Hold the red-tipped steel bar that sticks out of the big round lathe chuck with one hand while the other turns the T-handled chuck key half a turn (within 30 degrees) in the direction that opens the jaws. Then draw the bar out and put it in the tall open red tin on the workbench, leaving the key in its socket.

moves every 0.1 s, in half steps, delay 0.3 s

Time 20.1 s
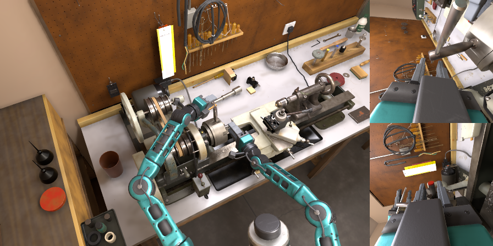C556 R547759425454509589504600492030e607737315 L529731440562538569465592481028e462726338

hold
R500500500
R500500500500500500470 L498500499500500500486
hold
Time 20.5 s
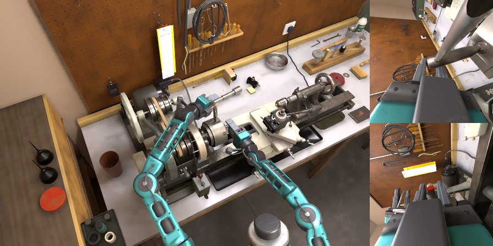C556 R546760429455509589504600492030e604742315 L531732442562537569465592481028e464726340

L500500500
hold
hold
hold
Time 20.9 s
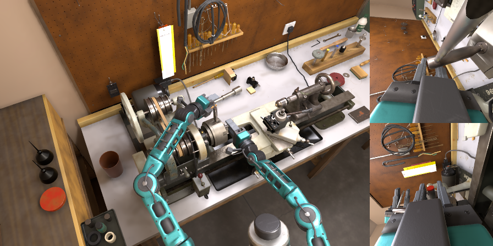C556 R546760429455509589504600492025e604742315 L530732442562537569465592481018e463726340

hold
hold
L500500500500500500497
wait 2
L500500500500500500497
L500500500500500500497
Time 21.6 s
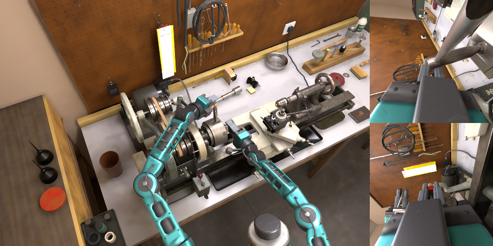C556 R546760428455509589504600492016e604742315 L531732442562537569465592481014e464726340

hold
L500502500500500500497
hold
L497502501498498499500
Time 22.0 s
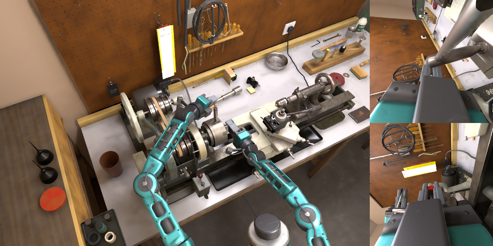C556 R546760428455509589504600492016e604742315 L530732442562537569465592481007e463726340

L491504501496496500500e498488495
L482504497492490499500
L471502493487484495506
L462502487482478491500
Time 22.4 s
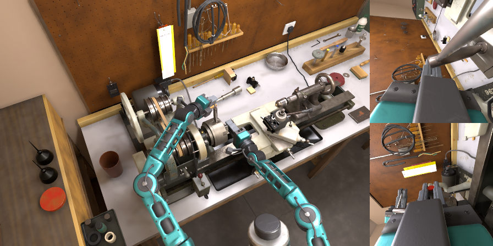C556 R546760428455509589504600492016e604742315 L530732442561538570466592479006e463725339

L457502479481476488500
L459500473482476486506
L464498466485476483500
L468496461490476483500
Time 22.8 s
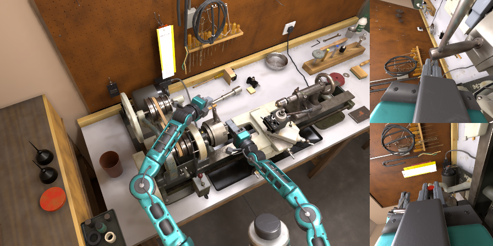C556 R546760429455509589504600492016e604742315 L522732440552542574476591465006e459722335

L475494460493476484500
L480494458496476483500
L488492454500478483500e468502466
L494492455504478484500
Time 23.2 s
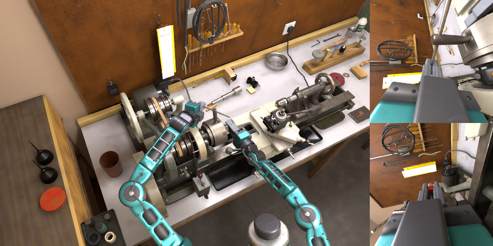C556 R546760429455509589504600492016e603742315 L515732432542543580495589455007e451721328

L502490456507480488500
L509490456509482488500
L515488456510482491500
L522488461513484494500
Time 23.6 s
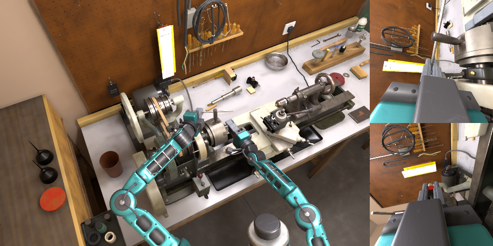C556 R546760429455509589504600492016e603742315 L513730423532536588512590459007e445722322

L531486465514484497500
L536486469514486497500
L542488476514488501500
L544488481513490505500
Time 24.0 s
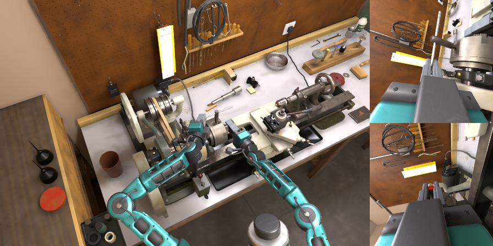C556 R546760429455509589504600492016e603742315 L517728414520527594520593469007e445723322

L548490487510490506500e541468531
L550492494510492508500e548466532
L547496501506492511500
L541498505503494510500
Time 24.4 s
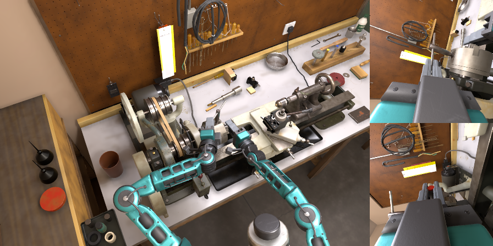C556 R546760429455509589504600492016e603742315 L526726409510518598520596480007e452718328

L531500508502496507500
L521502506500498506500
hold
L506502502
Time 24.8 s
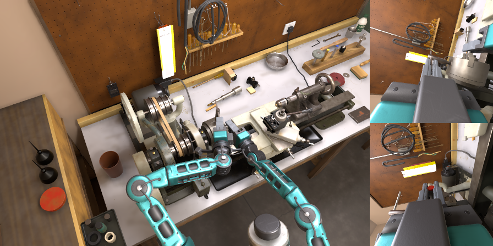C556 R546760428455509589504600492016e603742315 L534725410504514599515598486006e461713334

hold
hold
R500500500499500502517 L504502501498502499520
hold
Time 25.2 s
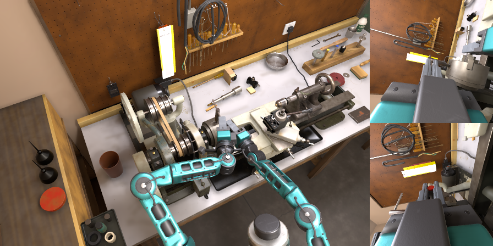C556 R546760429455509589504600492016e604742315 L535725410503514599513598485006e463712334

hold
L499502502
R500500500
hold
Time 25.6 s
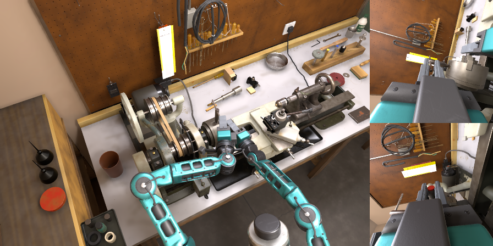C556 R546760429455509589504600492030e603742315 L535725410504515599513598485024e463712334

R501500496 L500500500
R502498490502500501500
R510496480 L499500497
R523498464 L500498489
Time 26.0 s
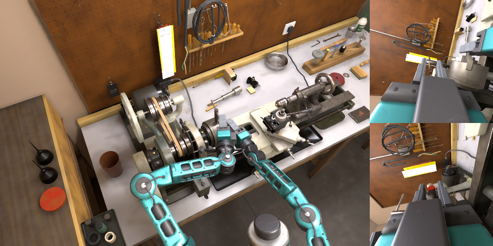C556 R546760428454509589503600492033e604741315 L535725410504515599513598485026e463713334

R536498447e576442493 L503496477
R547500430e588442485 L504496467
R553498420e591442476 L512500464501496503503
R558500413e590450469 L529508471503492503500
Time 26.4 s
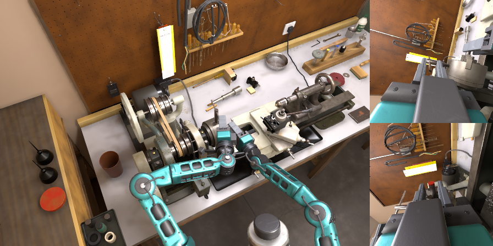C556 R551759421455508589503600493033e615731314 L535725408504515599513598484026e462712334

R561500412e586458463 L547516484502488505507
R565500412e583464458 L564526502502484507500
R563500411e580472454 L570536515502482507500
R563500411e578478449 L563544521502482507500
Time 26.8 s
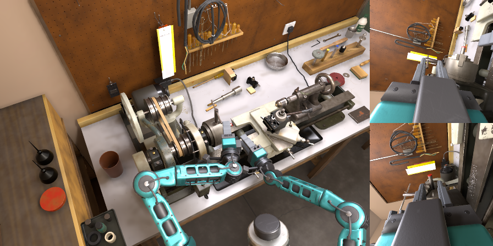C556 R563759402455508589503600492033e635720308 L541726402498514599512598486033e470709337

R561500412e576484444 L545550522502484507503
R561500412e577498440 L525558525502486505500
R561500410e586514431 L507564526502488505500
R563500411e583516421 L493568528502488505500
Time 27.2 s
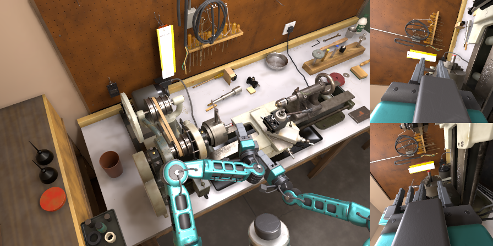C556 R578760382455508589503600492033e652714297 L554735406484512598508599489036e492710345

R560500414e574518415 L485570526502490505500
R553500426e568528415 L487562523501492503500
R543500440e554530424 L490550520501494503500
R530500456e535520443 L493536512501496503500
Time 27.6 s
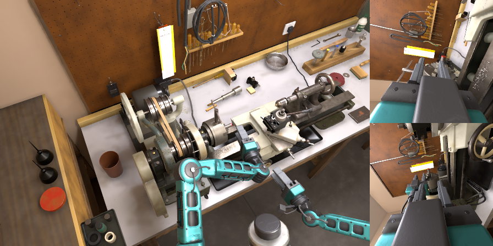C556 R592760363455508589503600492033e670717280 L554750412475509596505600492036e500718349

R519500473e519510462 L494522509499496502500
Re509504482 L496510505
R503500499
hold
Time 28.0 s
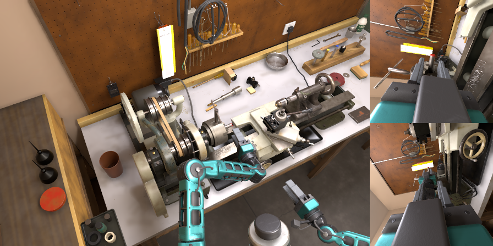C556 R599760352455508589503600492033e678721267 L552758415471508595504600492036e503722350

R500500500
L499500502
L496500509
L495502519500500500496
L490504530
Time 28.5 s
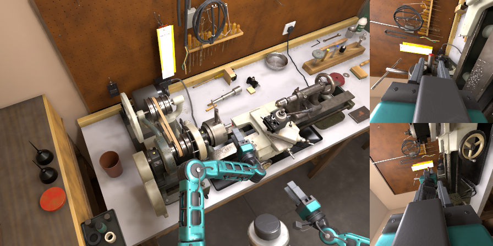C556 R599760352454508589503600493033e678722266 L552759415471509595504600492036e503723350

L487504538500500500494
L486504540
L490502537
L493502529
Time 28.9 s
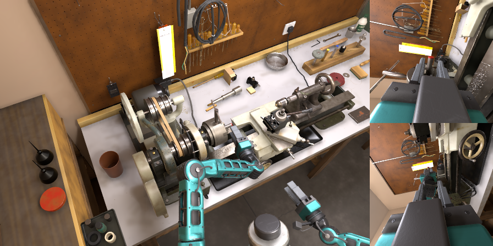C556 R599760352454508589503600493033e678722266 L550759421470509595504600492030e502724351

L495502519
hold
L499500502
L500500500500500500470
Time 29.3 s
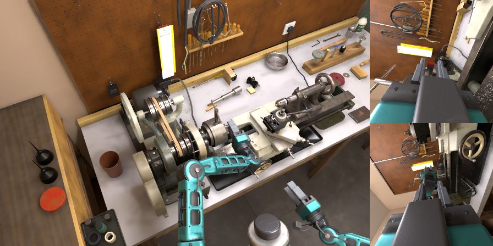C556 R599760352454508589503600493033e678722266 L548760428470509595504600492030e502726351

hold
hold
hold
hold
hold
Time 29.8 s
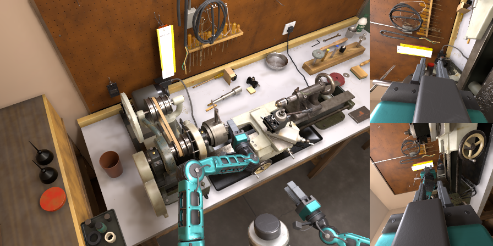C556 R599760352454508589503600493033e678722266 L548760428471509595504600492024e502726351

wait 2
L506502502e509496499
L513502505e515496500
L524502510
L531502514
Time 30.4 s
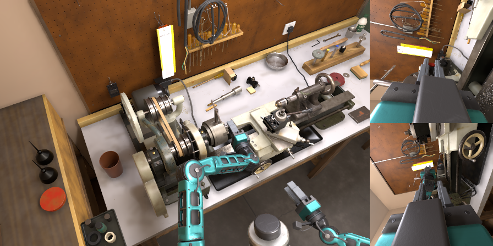C556 R599760352454508589503600493033e678722266 L548760428470508595504600492015e502725351

L535502516
L536502517
L536502517
L536502517
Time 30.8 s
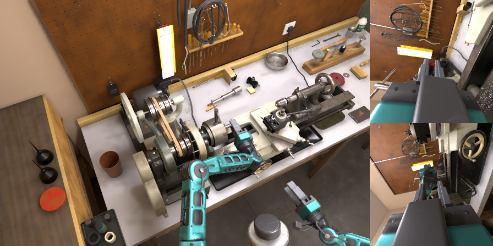C556 R599760352454508589503600493033e678722266 L553760431470509595503600492015e508727351

L535502516
L536502517501502498500
L541500512501506498500
L543500506501512498500
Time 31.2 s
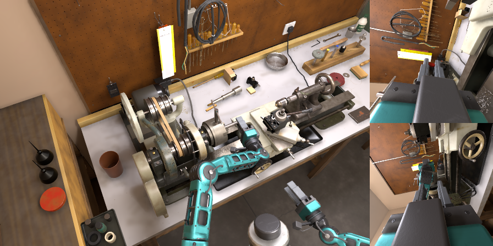C556 R599760352454508589503600493033e678722266 L561760434470509595503600492015e517730350

L540500501501514498500
L537500499501514498500
L530500499501512498500e508494497
L520500497501510498500
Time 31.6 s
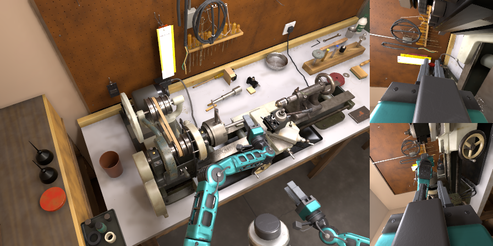C556 R599760352454508589503600493033e678722266 L569760437476509597503600492015e522732350

L510498497
hold
hold
hold
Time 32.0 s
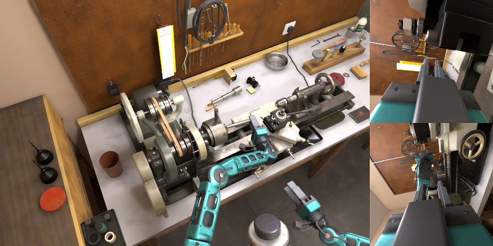C556 R599760352454508589503600493033e678722266 L575761436484509598503600491015e523731349

hold
L500498500
L500490500
L500476500
L500452500
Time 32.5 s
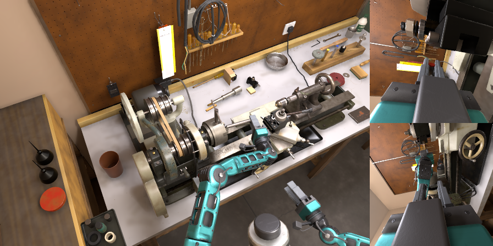C556 R599760352454508589503600493033e678722266 L575760436484509598503600492015e523731349

L498426499
L498398499
L498378499500498500500e494442487
L496372499501498498500e496440483
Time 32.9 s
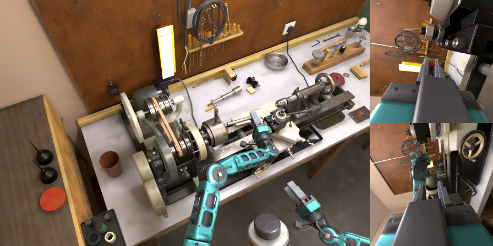C556 R599760352454508589503600493033e678722266 L575750436484509598503600492015e521726349

L490378494501498496500e490444483
L470394490503496493500e474448485
L443414486505494487500
L416436478508492484500
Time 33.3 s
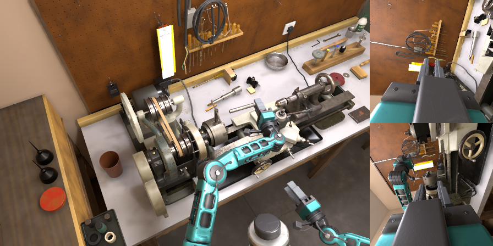C556 R599760352454508589503600493033e678722266 L574724436483509598505600492015e519714346

L393456473511490478500
L380468467512488475500e390484489
L371476466513486473500e391490483
L370476466513486473500e390500478
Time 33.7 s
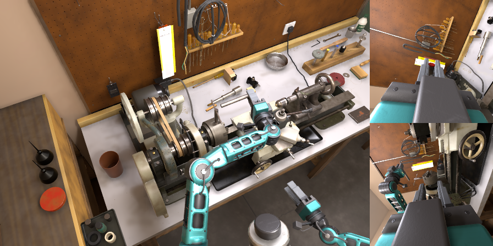C556 R599760352454508589503600493033e679722266 L557709431479506598518598498015e503706344

L370478464513486473500e394508473
L370478464513486473500e399514467
L371478466513486473500e403520462
L371478466513486473500e408526460
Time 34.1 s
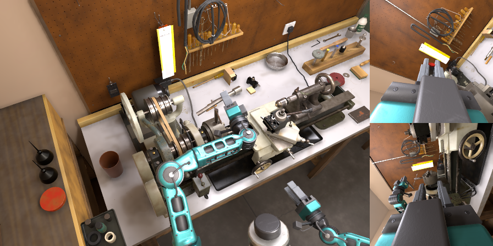C556 R599760352454508589503600493033e678722266 L529703423470502595538592510015e479705339

L371482468513486473500e414532455
L371490473510486476500e421538454
L372502482506486479500e430544455
L373516490505486483500e441548459
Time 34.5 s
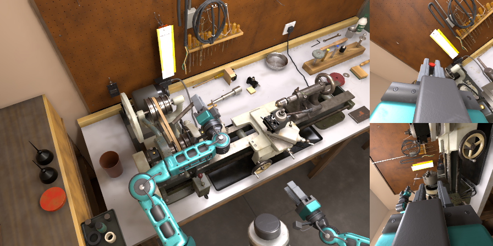C556 R599760352454508589503600493033e678722266 L500699416461500592555580523015e458711330

L371528499504484484500e447550460
L374536504501484486500e455548461
L373538506499484487500
L373540506499484487500
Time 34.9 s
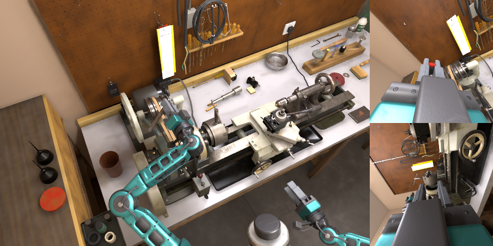C556 R599760352454508589503600493033e678722266 L472702413451503587563570533015e444722321

L371540505501486487500
L373540506501486487500
L373540506499484487500
R500500500 L377542505499484487500
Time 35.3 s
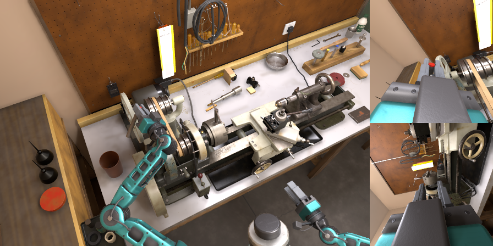C556 R599760352454508589503600493033e679722266 L443711415442508581566563541015e437732312

L386550505501486486500
L399562505505490481500
L414576505510492476500
L431590505514496471500
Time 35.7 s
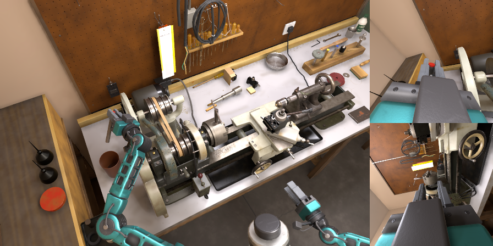C556 R599760352454508589503600493033e678722266 L416721416435515574567556548015e434737308

L444604506517498468500
L450610506520498467500
L454614508520500467500
L458606507519500469500
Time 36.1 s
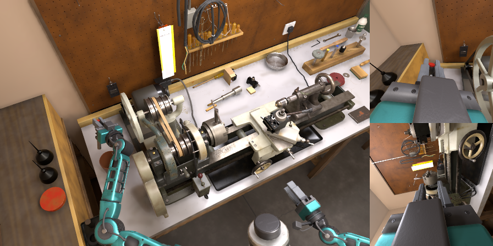C556 R599760352454508589503600493033e678722266 L399741417435521573575535556015e432740304

L464594505515500472500
L474572505513500477500
L483548504508500484500
L490528503504500491500
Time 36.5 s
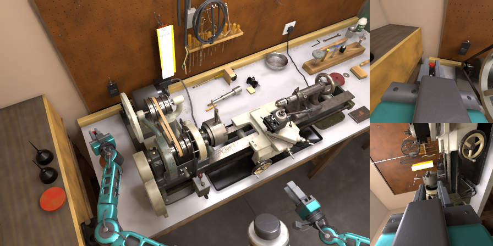C556 R599760352454508589503600493033e678722266 L389764418440525576580509560015e432742304

hold
hold
hold
hold
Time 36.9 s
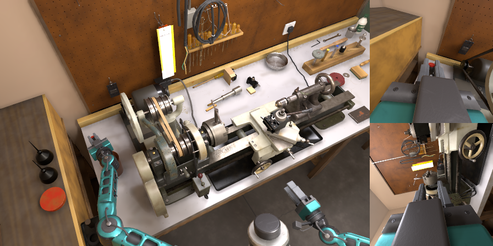C556 R599760352454508589503600493033e678722266 L386771419442526577580500560015e433741306

hold
L502498501
L502498501501500498500
hold
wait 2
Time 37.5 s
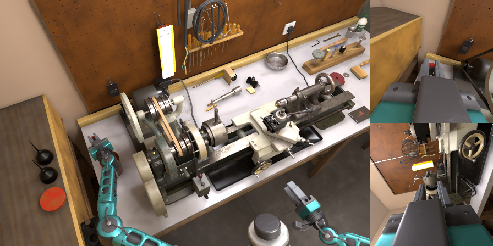C556 R599760352454508589503600493033e678722266 L387771419442526577580499560015e433741306

L503506497
L506516496
L507528494
L509540493
L514552493
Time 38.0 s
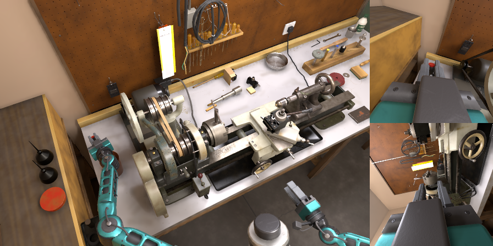C556 R599760352454508589503600493033e678722266 L387772419443526577580499560015e433741305

L516558491
L515562489
L514560486
L515560489
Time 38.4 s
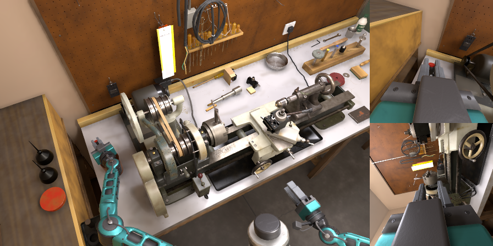C556 R599760352454508589503600493033e678722266 L389781417443526578580499560015e434742307

L514558491
L513552490
L510540491
L507530494
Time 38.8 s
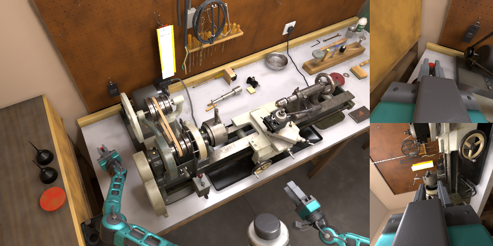C556 R599760352454508589503600493033e678722266 L393795415443526578580499560015e435743310

L504522495e505512504
L503512497e501510498
L503506497
hold
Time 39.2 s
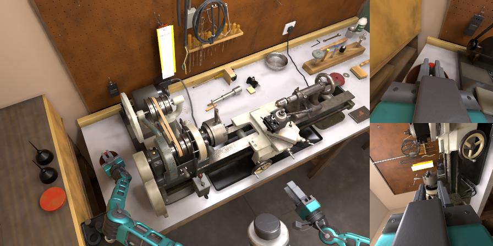C556 R599760352454508589503600493033e678722266 L395803413442526578580499560015e437745313

L502500501
hold
hold
hold
